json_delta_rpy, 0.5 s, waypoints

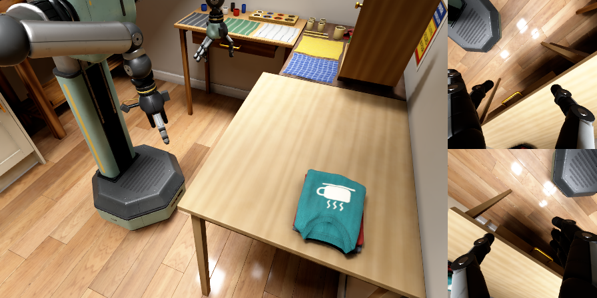R 443 -231 904, 17 0 -98, -69 71 -12, 100, tips 0 -59 145, 23 58 147, 0 58 147, -23 58 147. L 443 256 953, 8 -4 -100, 71 70 3, 100, tips 0 60 145, 23 -101 131, 0 -58 147, -23 -102 129. Base. Camera 905 -811 1508, -27 66 -70, 92 38 1

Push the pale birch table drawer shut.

{"done": true}
